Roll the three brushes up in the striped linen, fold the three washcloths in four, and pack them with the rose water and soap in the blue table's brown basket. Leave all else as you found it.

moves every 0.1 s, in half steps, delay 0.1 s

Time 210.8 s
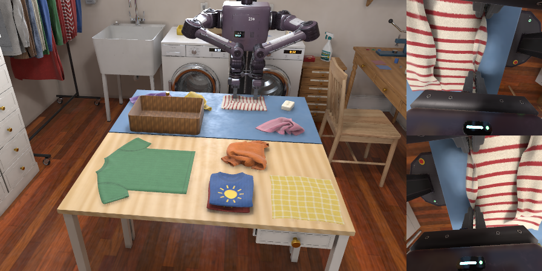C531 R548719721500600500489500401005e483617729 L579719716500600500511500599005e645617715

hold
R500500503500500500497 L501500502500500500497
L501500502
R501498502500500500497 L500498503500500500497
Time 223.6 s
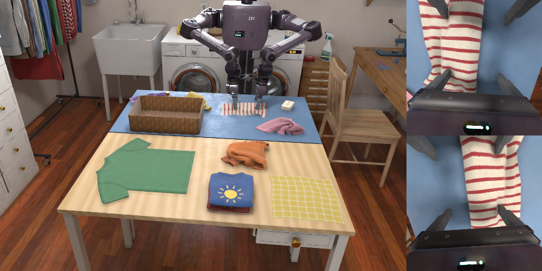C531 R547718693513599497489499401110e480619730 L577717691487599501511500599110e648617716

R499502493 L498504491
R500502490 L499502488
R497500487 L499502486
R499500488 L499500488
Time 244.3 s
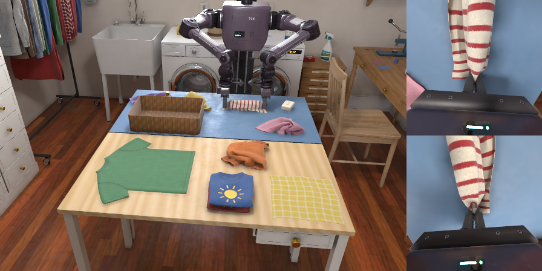C531 R531720688500600500489500401004e479617730 L587720684501600500510500599004e645616715

L501498502500502500504
hold
hold
hold
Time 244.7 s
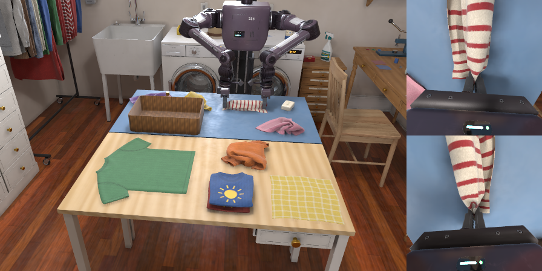C531 R531720688500600500489500401004e480617730 L587720684501600500511500599004e645616715

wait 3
R500494503 L500494503
R500488503 L500490503498498501500
R500486503 L501486502
R500486503498498501500 L501484502
R500484500 L500484503
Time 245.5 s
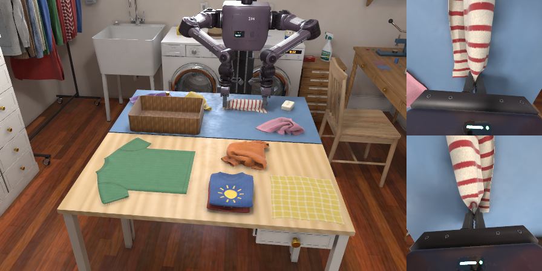C531 R531718688500600500489500401004e479616730 L587718685500600500510500600004e646615715

R500484500 L498484501501500502500
R498482501 L498484501
R500482503 L501484502
R500482503 L500482503
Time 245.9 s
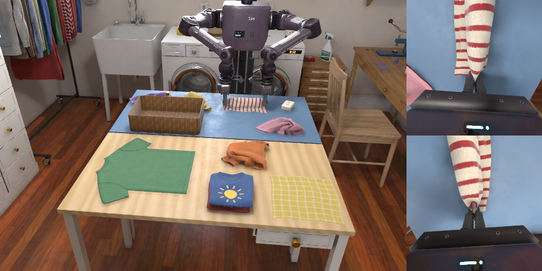C531 R531715688500600500490500400004e479614731 L587715684500600500510500600004e646613715

R497482502 L498480501
R496482501 L496482501
R496482501 L496482501
R496482501 L497484502
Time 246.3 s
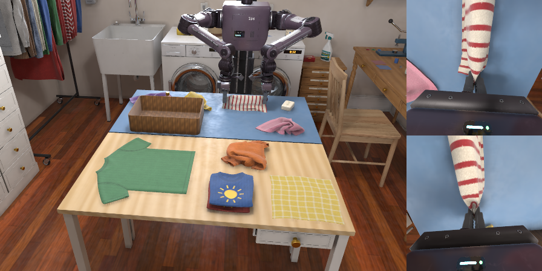C531 R530711688500600500490500400004e478612731 L587711684500600500510500600004e647612716

R496484501 L497484502
R496486501 L496484501
R496486501 L496486501
R496486501 L496488501
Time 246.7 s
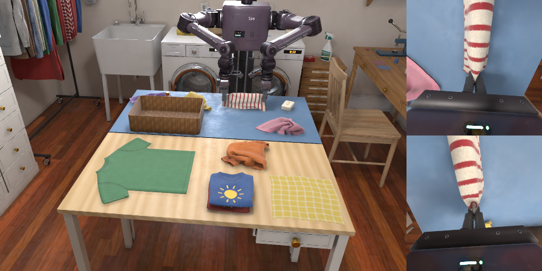C531 R529708688500600500490500400004e477611732 L586708684500600500510500599004e647610716

R497488502 L497488502
R498492501 L498492501
hold
hold
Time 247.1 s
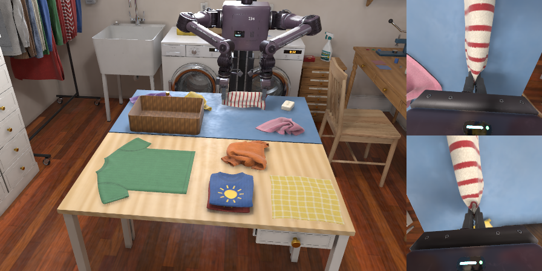C531 R529706688500600500490500400004e476610732 L585706684500600500510500600004e646609716

hold
hold
hold
L501498504
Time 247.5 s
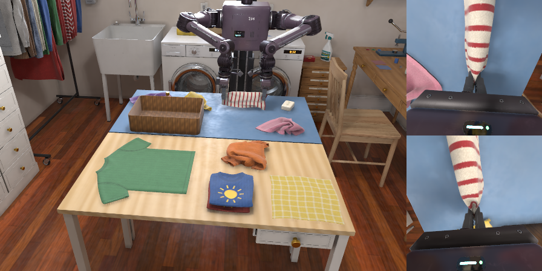C531 R529706687500600500490500400004e476610732 L585706684500600500510500600004e646609716

hold
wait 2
R500498503
hold
R496500498 L499500498
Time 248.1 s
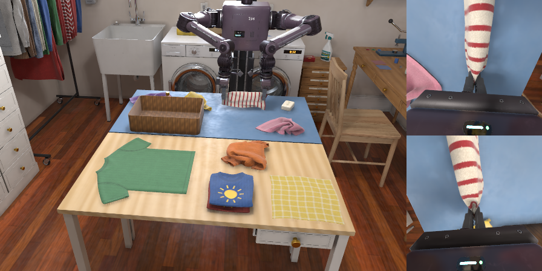C531 R529706688500600500490500400004e476610732 L585706684500600500510500600004e646609716

R493502491 L494502489
R491504485 L489504483
R488504481500502500500 L488504481
R488506481 L488504481497502500500
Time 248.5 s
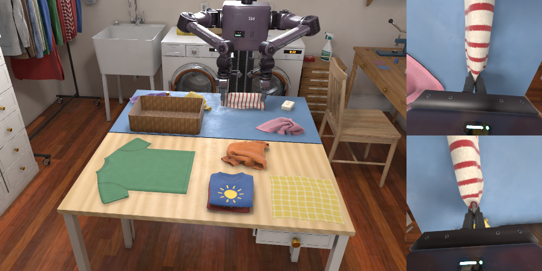C531 R528707685500600500490500400004e477610732 L584707682500600500510500600004e644610715

R488506481 L490504480
R488504481 L490506480
R490506480 L490506480
R488508479 L488506479
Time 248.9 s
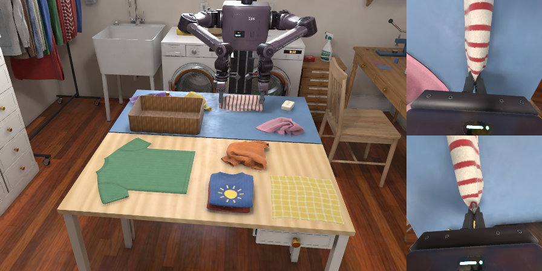C531 R525708680500600500489500401004e478611731 L581708676500600499511501599004e640611714

R487508477 L488508479
R487508477 L487508477
R488508479 L489508476e462506494
R487508477 L487510477e458506495
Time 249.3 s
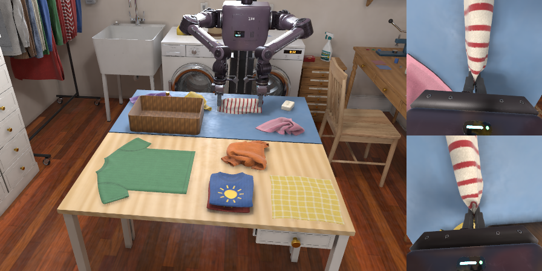C531 R522711675500600500489500401004e480613730 L578711671500600499511501599004e634613712

R487510477e521506491 L487510477
R487510477e523504490 L487508477
R489508476 L490510477
R488512479 L490512477
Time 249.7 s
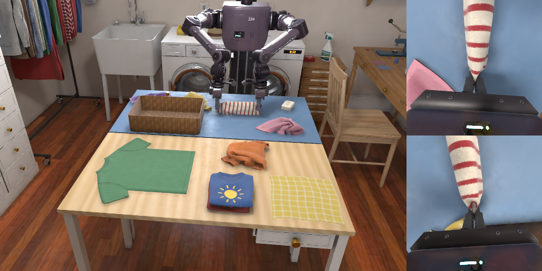C531 R519713669500600500489500401004e484614729 L575713665500600499511501599004e627614712

R488510479 L488510479
R487508477 L490508477
R489506476 L490508477
R490506477 L491508479
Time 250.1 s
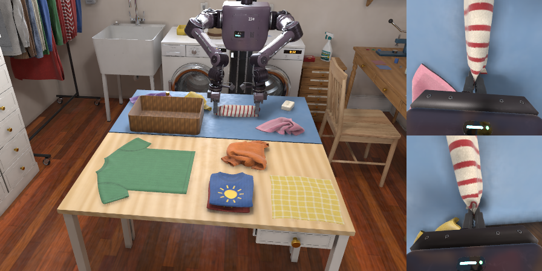C531 R517716664500600500489500401004e488616727 L573715660500600499511501599004e620617711

R491506479 L491506479500500500500
R490506480 L491504479
R490506480 L493504481
R491504482 L493504481
